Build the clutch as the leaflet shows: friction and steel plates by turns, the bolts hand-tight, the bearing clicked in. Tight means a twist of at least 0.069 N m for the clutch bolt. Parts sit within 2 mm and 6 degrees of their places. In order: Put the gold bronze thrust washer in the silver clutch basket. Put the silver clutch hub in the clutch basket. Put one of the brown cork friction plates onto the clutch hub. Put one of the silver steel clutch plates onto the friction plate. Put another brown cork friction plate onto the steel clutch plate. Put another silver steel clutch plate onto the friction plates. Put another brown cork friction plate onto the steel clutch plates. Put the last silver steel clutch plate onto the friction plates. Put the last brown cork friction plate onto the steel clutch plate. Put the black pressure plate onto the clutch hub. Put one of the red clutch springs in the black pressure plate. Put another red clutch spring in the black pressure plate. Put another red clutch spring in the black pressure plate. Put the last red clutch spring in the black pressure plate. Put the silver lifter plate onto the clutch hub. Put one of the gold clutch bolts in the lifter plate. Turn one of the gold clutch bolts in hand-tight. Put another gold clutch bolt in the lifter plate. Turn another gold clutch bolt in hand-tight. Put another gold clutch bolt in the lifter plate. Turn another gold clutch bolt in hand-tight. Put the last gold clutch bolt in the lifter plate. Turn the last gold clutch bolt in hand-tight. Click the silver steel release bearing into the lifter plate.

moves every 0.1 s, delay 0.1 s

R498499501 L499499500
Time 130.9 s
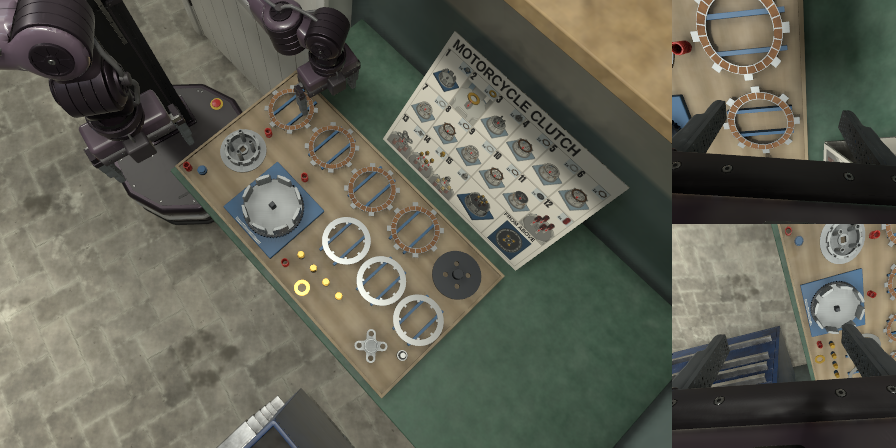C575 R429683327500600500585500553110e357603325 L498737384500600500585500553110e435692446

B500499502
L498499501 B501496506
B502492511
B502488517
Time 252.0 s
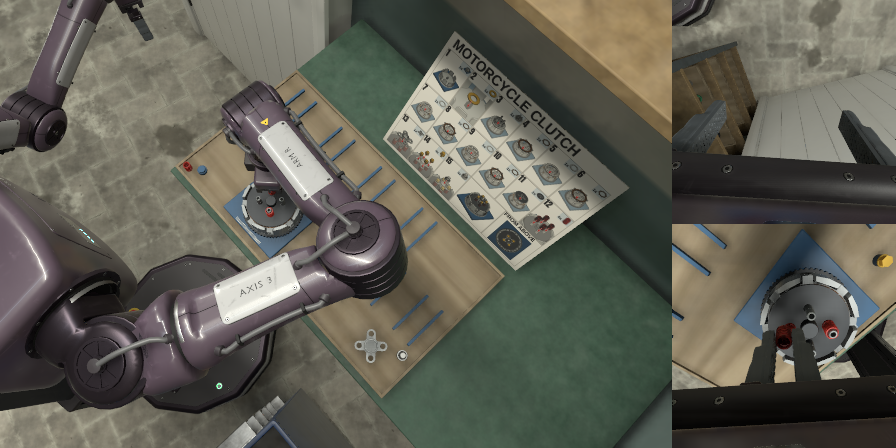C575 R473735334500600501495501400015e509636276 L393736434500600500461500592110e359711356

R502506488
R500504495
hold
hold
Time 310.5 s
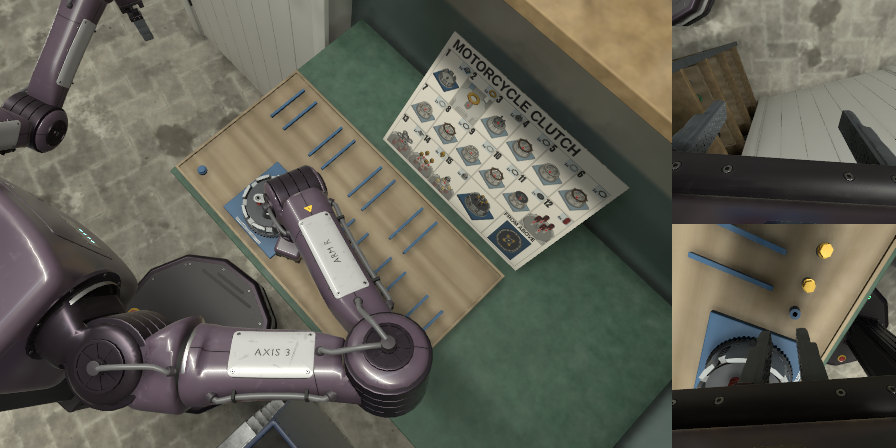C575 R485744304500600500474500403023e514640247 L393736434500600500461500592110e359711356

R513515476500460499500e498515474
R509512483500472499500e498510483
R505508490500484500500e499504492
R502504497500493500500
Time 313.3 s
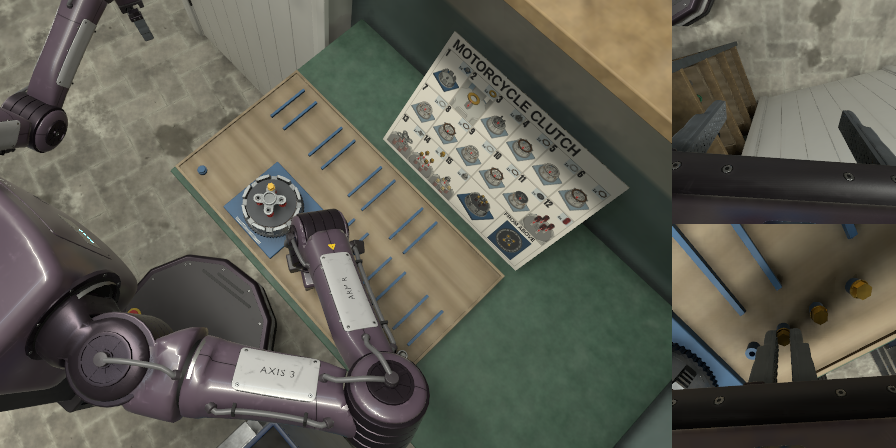C575 R490758294500600500523500403011e514649236 L393736434499600500461500592110e359711356

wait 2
R499492500
R499485500500498500500
R496481503500488500500
R493479507500475500500
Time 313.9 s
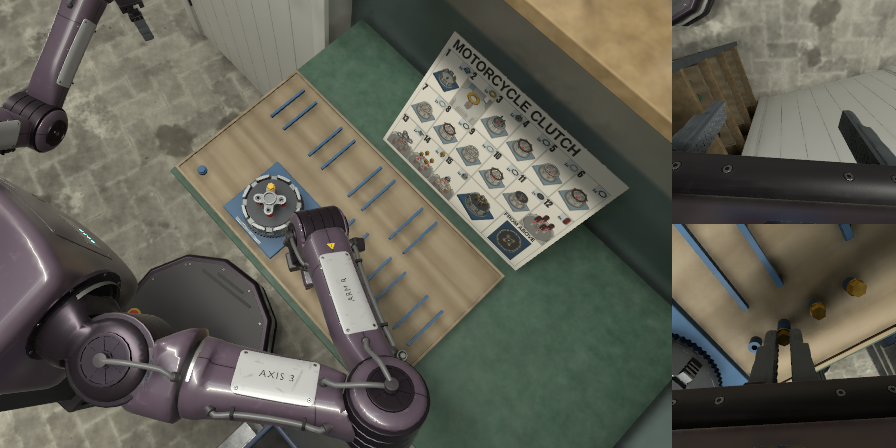C575 R490754295500600500526500403011e513648235 L393736434499600500461500592110e359711356

R490481511500462500500
R487485514500454500500
R486488515500451500500
R487488515500450500500
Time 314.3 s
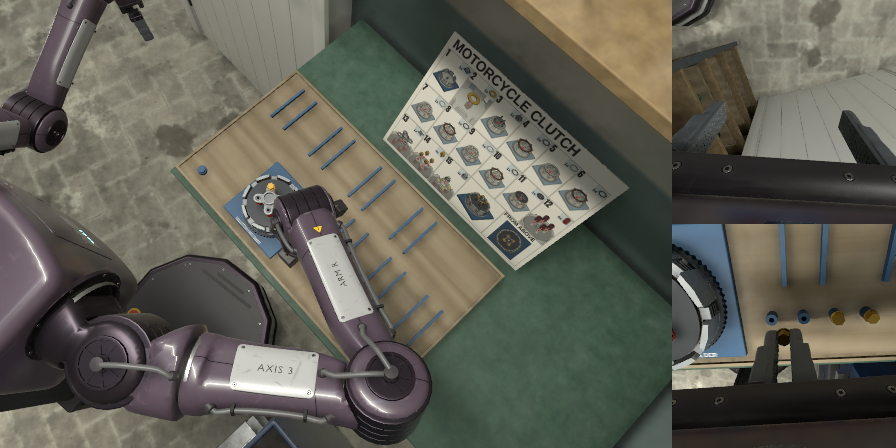C575 R485746300500600500576500436011e514645239 L393736434499600500461500592110e359711356

R487489514500449500500e501489523
R486490514501449500500
R486490514501450500500
R487490515500450500500
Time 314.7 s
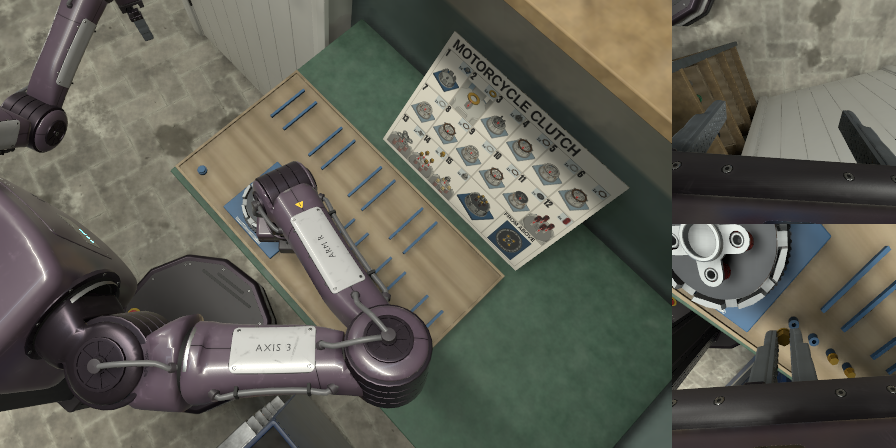C575 R480742307500600500600500508011e515641249 L393736434499600500461500592110e359711355

R487491515500450500500e496489526
R486491515500449500500e495486526
R486491514500449500500
R487491514500450500500
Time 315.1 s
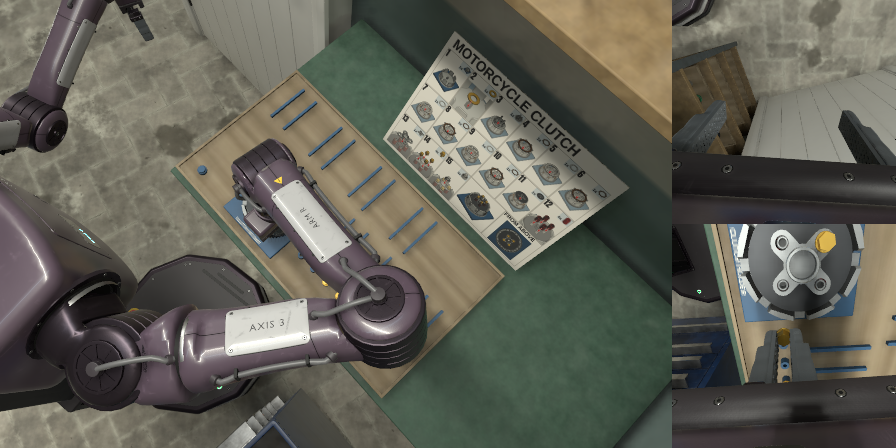C575 R474737315500600500558500582011e513635262 L393736434500600500461500592110e359711356

R487492514500450500500
R488492514500451500500
R490493511500459500500e493489517
R492495508500469500500e494491513
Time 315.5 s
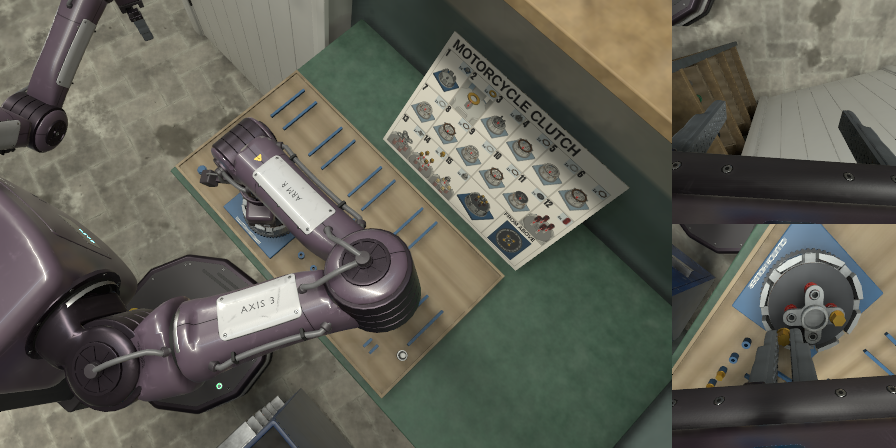C575 R468734321500600500490500600011e510631270 L393736434500600500461500592110e359711356

R495497504500483500500e496497509
Re499499503
hold
R500500498501500500500
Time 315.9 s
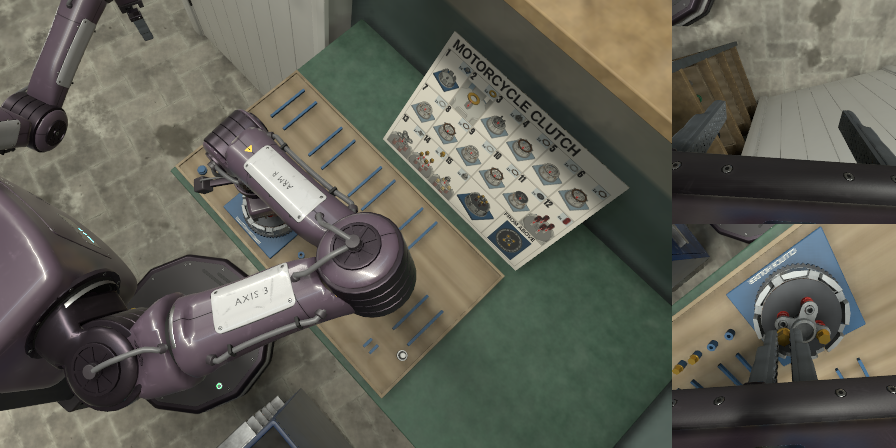C575 R467734322500600500475500597011e509630272 L393736434500600500461500592110e359711356

hold
R500499499500500500500
hold
hold
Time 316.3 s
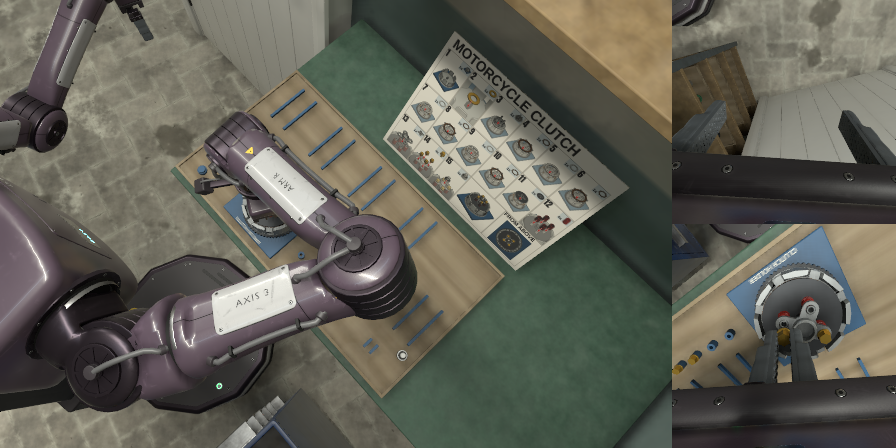C575 R467733322500600500475500597011e509630272 L393736434500600500461500592110e359711356

R500503499500486500500
R500506499500475500500
R500508499500481500500
R500509499
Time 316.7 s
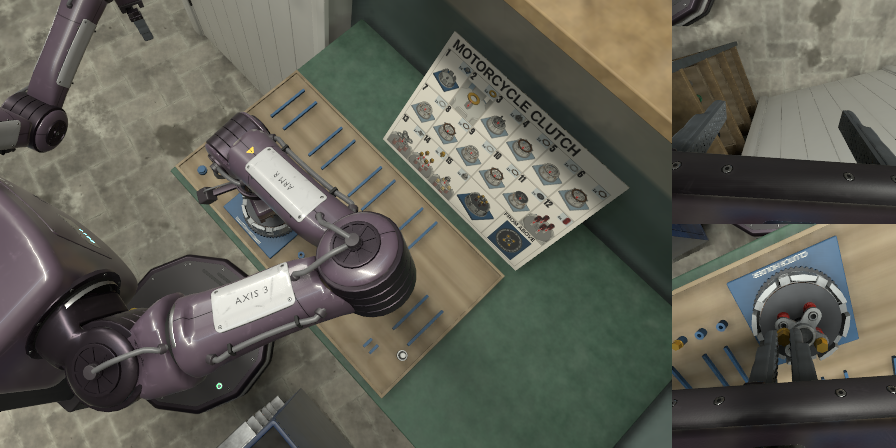C575 R468735323500600500454500589011e509630273 L393736434500600500461500592110e359711356

R499508499
R499506499
R500504499
R500504498
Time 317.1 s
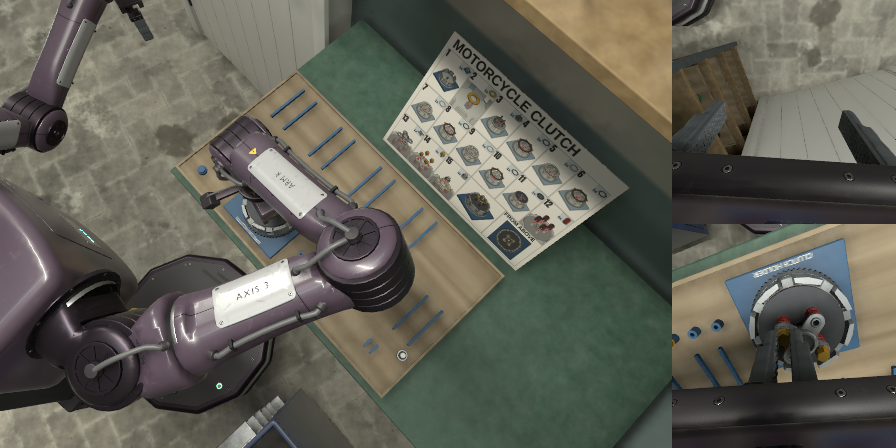C575 R468739323500600500451500587011e509632274 L393736434500600500461500592110e359711356

hold
hold
R499499499
hold
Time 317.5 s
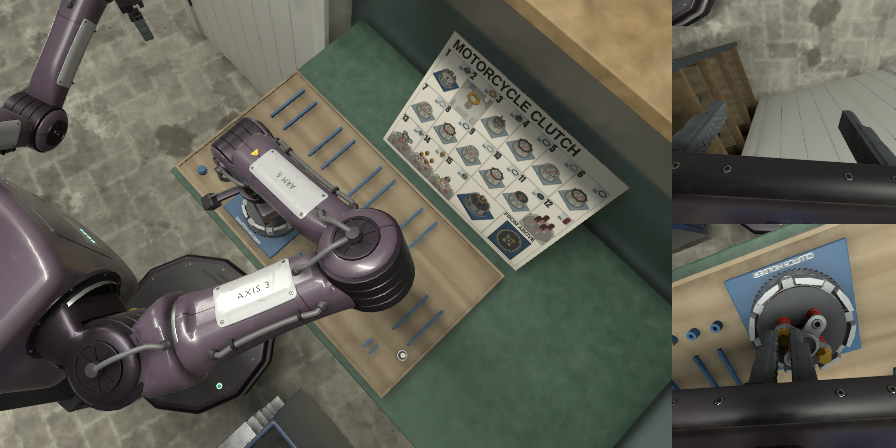C575 R468740322500600500451500587011e509632274 L393736434500600500461500592110e359711356

R499500499501504500500
R499500499501524500500
R499500499500545500500
R499500499500554501500e503508497
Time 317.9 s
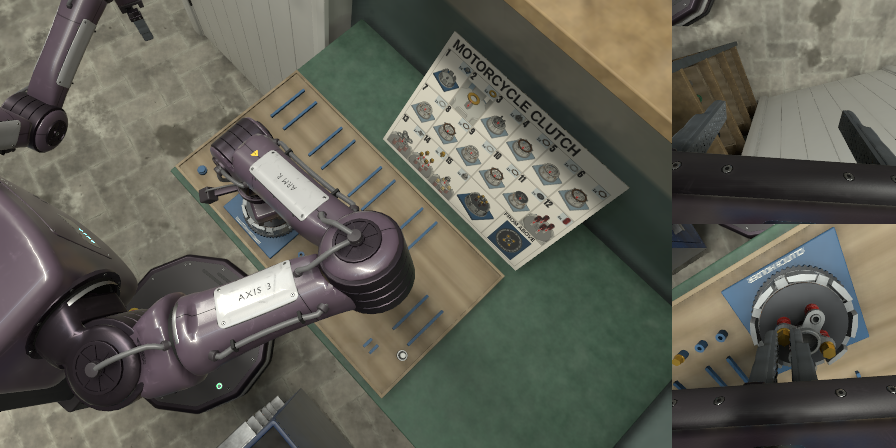C575 R468740322500600500475500597011e509633274 L393736434500600500461500592110e359711356

R499500499501556501500
R499500499501557500500
R499500500500557500500
R499500500500557500500
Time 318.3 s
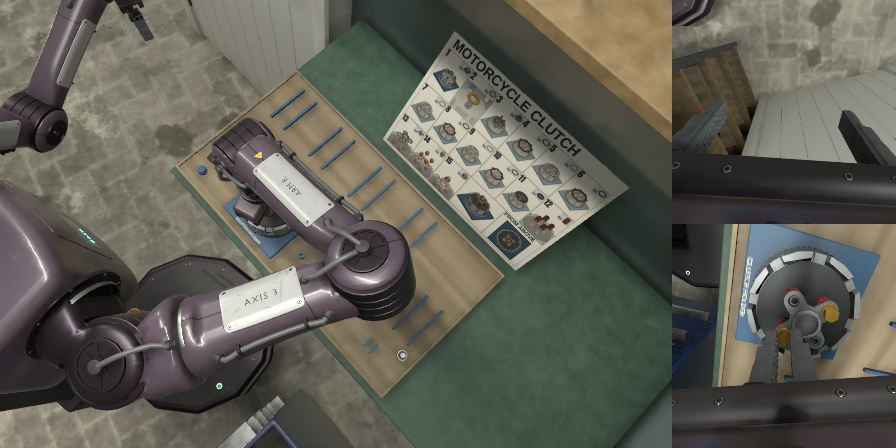C575 R468740322500600500566500575011e511638272 L393736434500600500461500592110e359711356

R499500500501557500500e501507499
R500500500501556500500
R500500500501556500500
R500500500501557500500
